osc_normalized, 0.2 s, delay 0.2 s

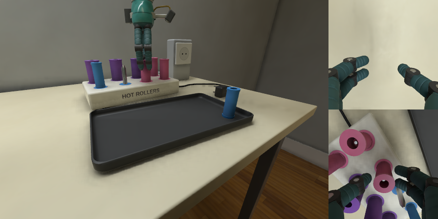R 566 -241 898, -1 -1 -100, -86 50 0, 36, tips 0 -27 146, 12 26 147, -12 25 146. L 454 269 950, 0 -2 -100, 100 0 0, 46, tips 0 32 146, 12 -31 147, -12 -31 147. Base. Head -33 24. Camera 173 -50 942, 77 -50 -41, -55 -84 0

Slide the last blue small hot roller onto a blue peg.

[-0.024, -0.008, 0.128, 0.000, 0.001, 0.007, 0.42, 0.000, 0.000, 0.000, 0.000, 0.000, 0.000, 0.000, 0.007, 0.007, 0.000, 0.000, 0.000, 0.000, 0.000, 0.000, 0.27, 0.000, 0.000, 0.000, 0.000, 0.000, 0.000, 0.000, 0.000, 0.000, 0.000, 0.000, 0.000, 0.000, 0.000]
